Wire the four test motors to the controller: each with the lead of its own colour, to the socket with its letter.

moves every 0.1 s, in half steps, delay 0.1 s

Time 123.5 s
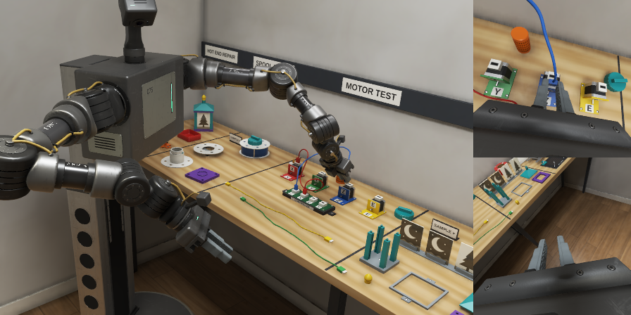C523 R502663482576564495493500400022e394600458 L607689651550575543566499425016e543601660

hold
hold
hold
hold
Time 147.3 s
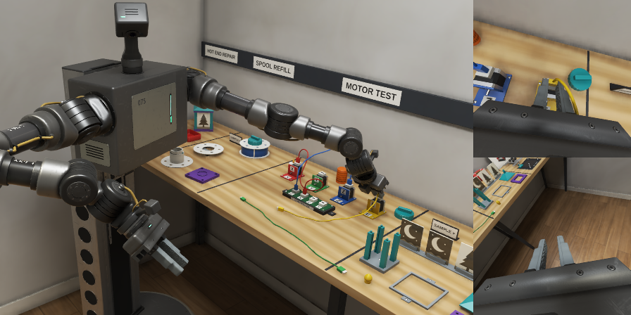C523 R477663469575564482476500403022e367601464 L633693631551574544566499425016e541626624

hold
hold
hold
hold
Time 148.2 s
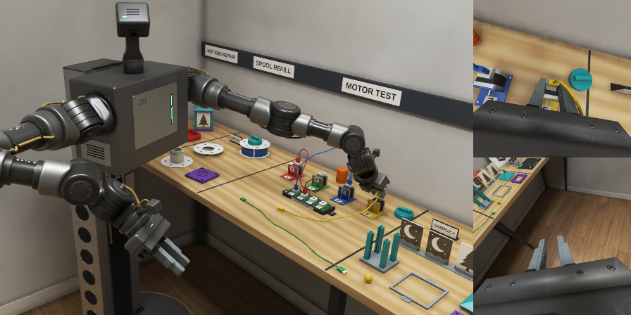C523 R477663469574564482476500403022e367601464 L633693631549576543566500425026e542624626

R503504503512508511500e530478494 L484472484502500499500
R506508506521514518500e553462489 L478444473508504497500
R509512509532520525500e572454489 L480418465515510493500
R513512515537524530500e583454489 L504402469527520485500
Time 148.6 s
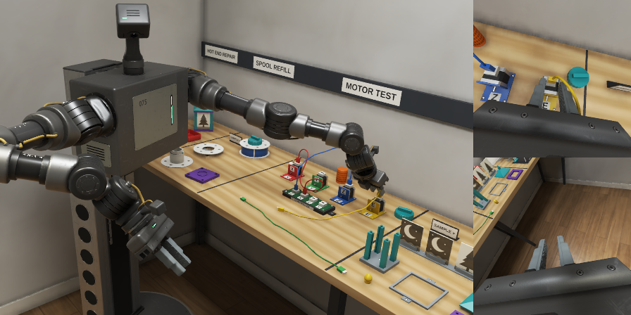C523 R478664470569570483471506404022e372597463 L631687628550574544565501424025e538624618

R513514515539526534500e584468493 L541406478543532477500
R516510518539526534500e580478494 L572406489556538471500
R515510520540528533500e579484497 L583410489561540469500
R515510520540528533500e576482500 L584406487561538467500
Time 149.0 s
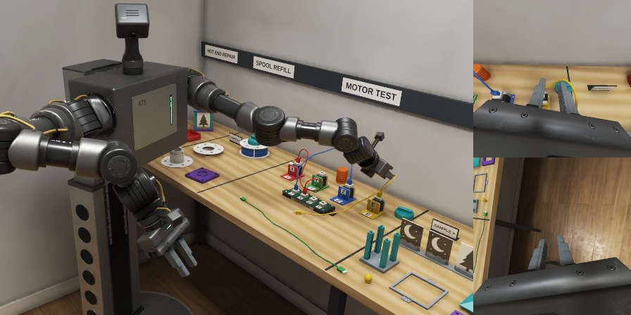C523 R481666473550587494452522415022e389590461 L637668623569553550550515415025e530626608

R513510519540526533500 L581404484562534465500
R515510518540526533500 L571416485563534466500
R517508520540526533500 L557438487566536476500
R518506521540526531500 L540462487570536487500
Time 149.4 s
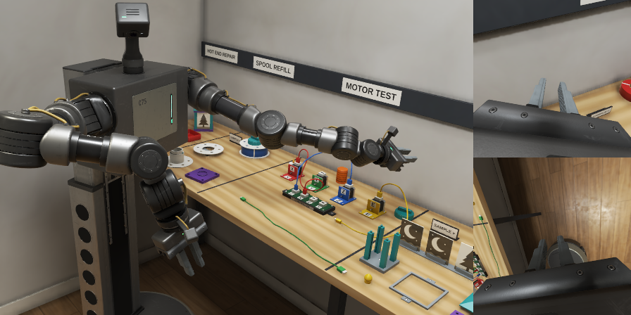C523 R484668476529595513431530434022e404587462 L653648620588514545535543417026e533631614

R516506522540526531500 L525476485570534496500
R515506520540526533500 L513488487572534501500
R518504521540526533500 L507492489573532503500
R520502523538526532500 L506496487572532501500
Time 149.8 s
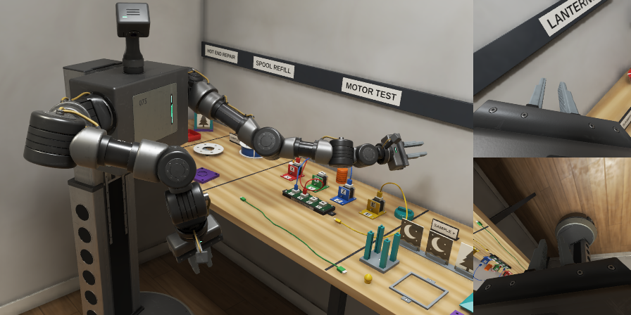C523 R487670481511592536414527457022e419588464 L659642618597494523519578440026e531647621

R520502523538526532500 L507496489573530497500
R520502521540526531500 L507496489571528493500
R520502521540524531500 L506494487572528489500
R518502517535522528500 L504494488571528485500
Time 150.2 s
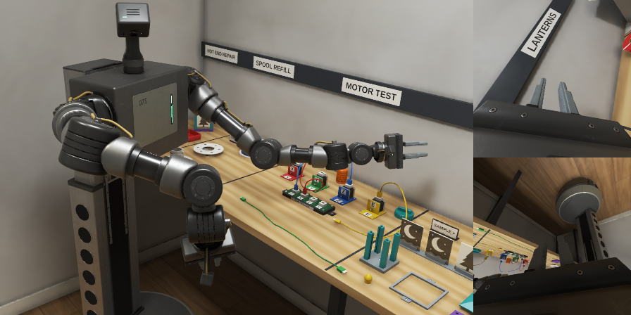C523 R491670485500580560403515481022e434592468 L660641615599488497512598484026e531659633

R516502516527518523500 L503496491571526478500
R510500511518512515500 L504494492570526475500
R504498505 L499494492568528475500
R500498500503502501500 L487494498568530475500e527482601
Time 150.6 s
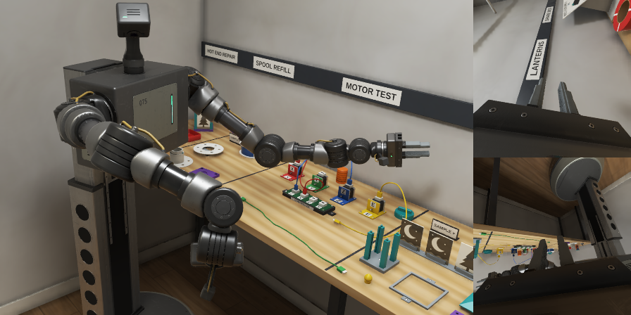C523 R495670488497567575400501495022e447597474 L661641611594483472526592531026e536661650

L469498508566530476500
L441502526567534480500
L408502541566536484500
L385504553566540484500
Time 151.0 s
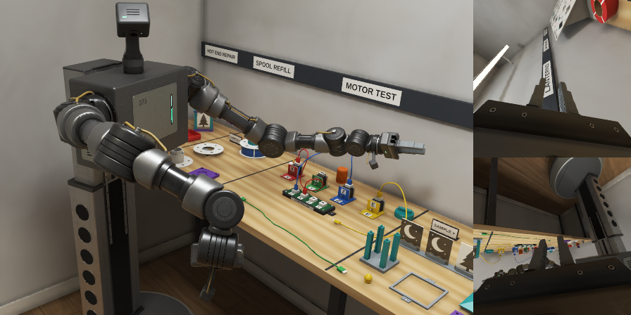C523 R495670488497566575400500496022e447597475 L655641612583489446548563561026e539660671

L379504555563542481500
L381504554560544478500
L382504552557540481500
L379508555550528492500e468442620
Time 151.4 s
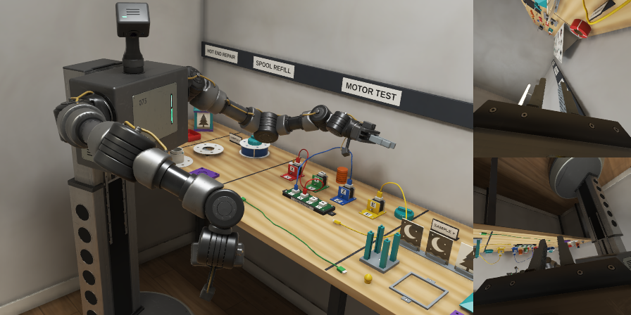C523 R495670488497566575400500496022e447597475 L631643622565510425572525565026e534656702

L375510556542508505500e460444613
L375512554535494516500
L377512554532488519500
L379512553532488519500
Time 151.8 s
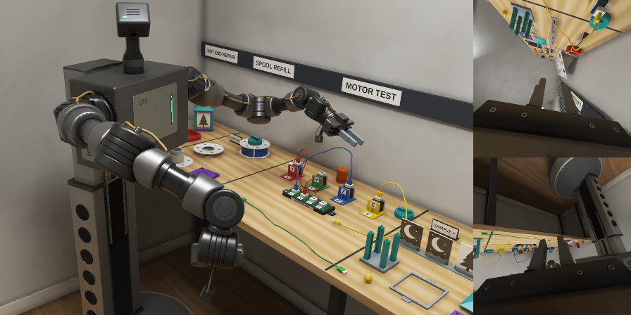C523 R495670488497566575400500496022e447597475 L606646633558535426577506563026e526645725

L380514551530488521500
L391512547528488520500
L410508539522490516500
L443502525514494510500
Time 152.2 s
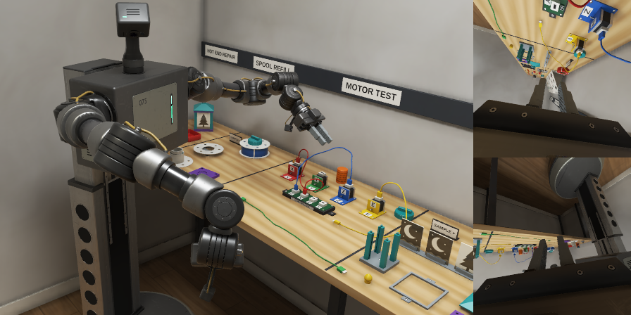C523 R495670488497566575400500496022e447597475 L582650643557558442571501570026e521630737

L475498513
L495496504
L500498500499500503500
hold
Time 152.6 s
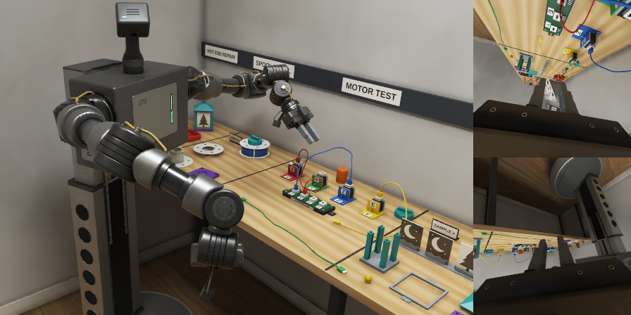C523 R495670488497566575400500496022e447597475 L574651646556564447569499572026e520626738

hold
hold
hold
hold
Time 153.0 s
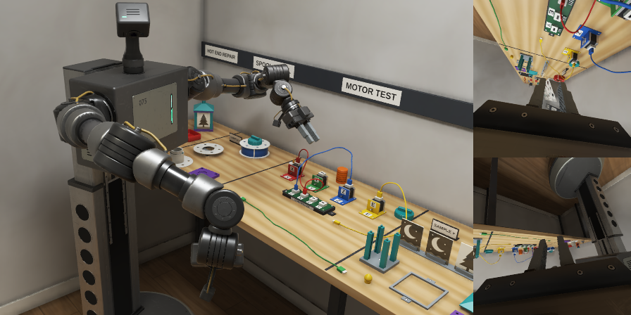C523 R495670488497566575400500496022e447597475 L574651646555564447569500572026e521626738

hold
B500500504
B500500512
B500500522
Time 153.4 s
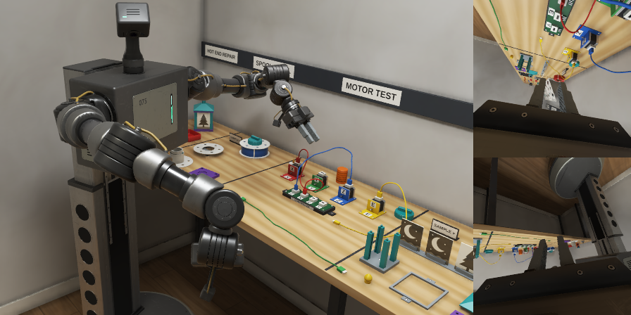C523 R495670488497566575400500496022e448597475 L574651647556564447569500573026e520626738

R501500504 L501500504 B500500532
B500500541
B500500550
R501498502 L499500503 B500500557
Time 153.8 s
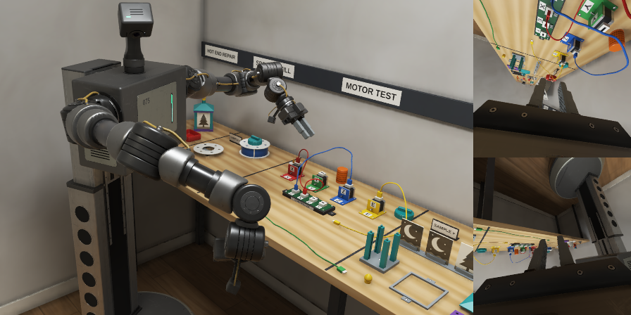C523 R507670497490566575401500487022e461597479 L571650662560564453562500579026e509625748

R503498501500498500500 B500500564
B500500570
R501500502 L499500503500498500500 B500500574
B500500577
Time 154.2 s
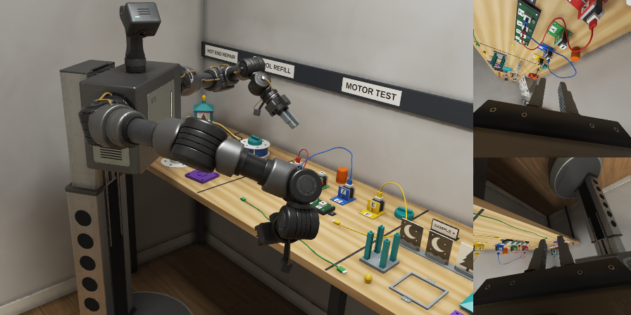C523 R529670517475566571406500467022e488597491 L560650691568564465546500589026e482625764

B500500578
B500500580
B500500579
B500500578
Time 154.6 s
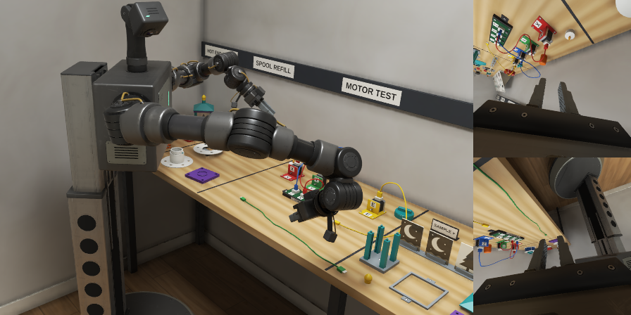C523 R549670548459566563416500446022e516597513 L539650724575564483523500597026e446625777

B500500574
B500500569
B500500565
B500500557
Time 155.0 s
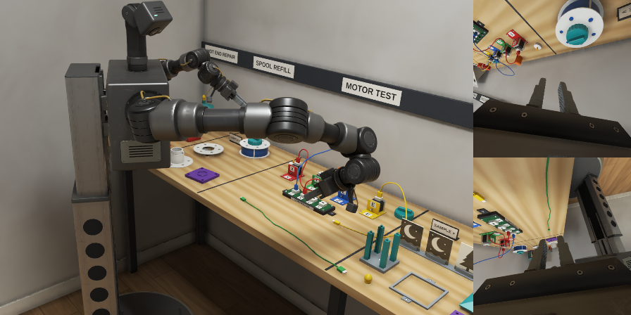C523 R562670581446566552431500428022e537597539 L511651751577564500500500600026e409625780

B500500549
L501498497 B500500542
B500500533
R501500496 L503500497 B500500523
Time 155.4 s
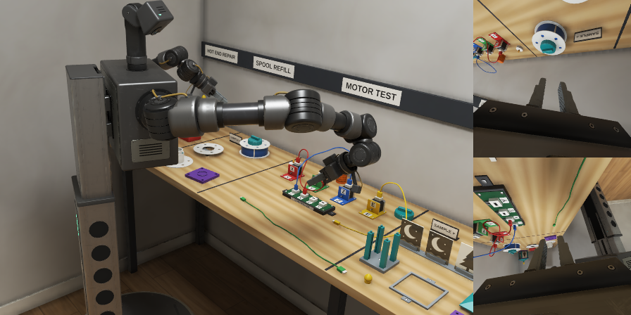C523 R566670605438566543443500418022e548597560 L490650764576564512484500599026e384625778

B500500513
R501500496500502500500 L504500499500502500500
hold
L499498498
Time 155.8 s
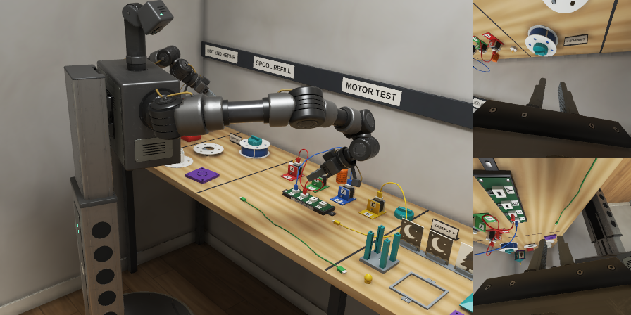C523 R567670612436566540446500416022e551597566 L483651768575564515480500598026e378626776

hold
hold
hold
hold
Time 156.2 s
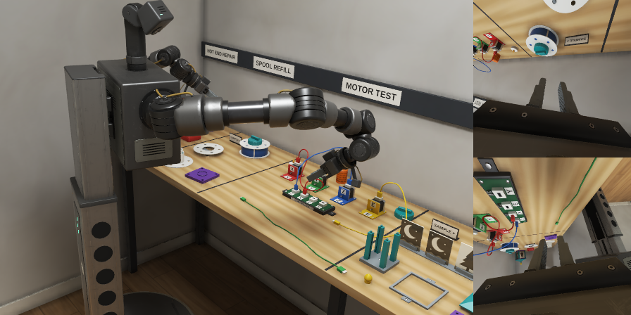C523 R567670611437566541446500416022e551597565 L483650767575564515481500598026e378626776

R487518506e501508485 Le493488498
R472536516e502522468
R458554525e501542458
R451566531
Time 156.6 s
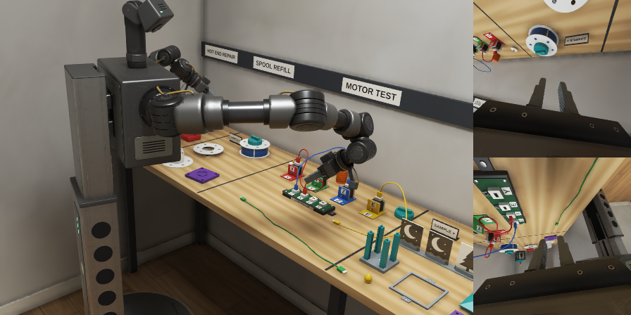C523 R564674613436566541446500416022e551599562 L483650768575564515481500598026e377624776

R448570534
R448568534
R453560530
R461548523
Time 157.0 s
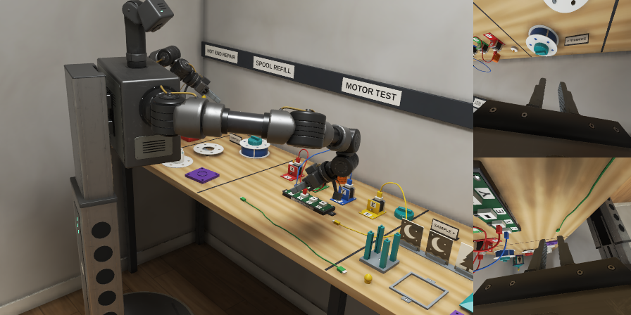C523 R554688620436566540446500416022e551611556 L484650767575564515481500598026e377624776

R473534515
R482524510
R489514506
R495508504
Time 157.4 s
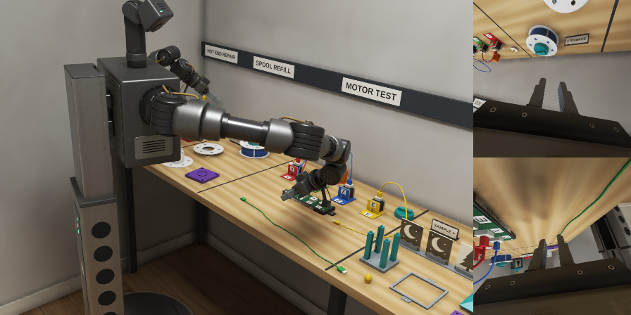C523 R548695623437566541446500416022e550618555 L483650767575564515481500598026e377624776

hold
hold
hold
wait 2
R522492491500508500500e499490496 Le493488498
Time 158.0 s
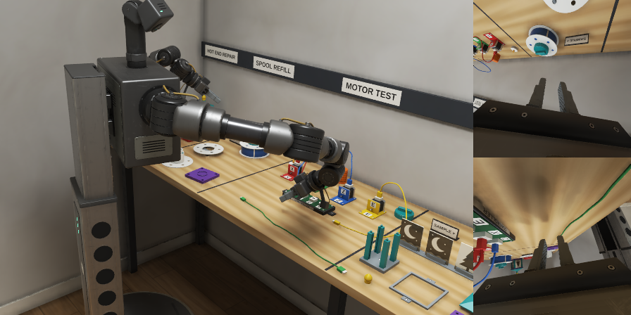C523 R547697624437566541446500416022e550619555 L483650767575564515481500598026e377624776

R546486480500516500500e499484490
R573484467500524500500
R585486459500528500500
R597488455500532500500
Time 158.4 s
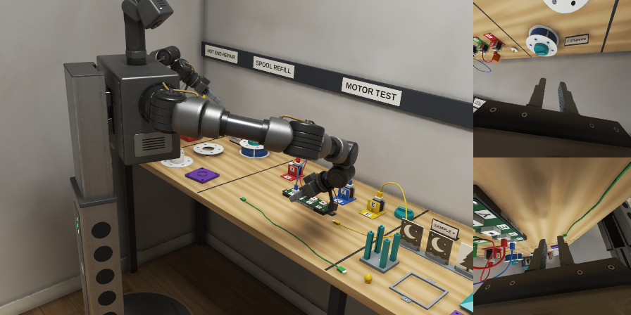C523 R558694619442566548436500423022e549616553 L483651767575564515481500598026e376622776

R599496456500532500500
R597502457499530498500
R594508458499528498503
R583512464499524498500
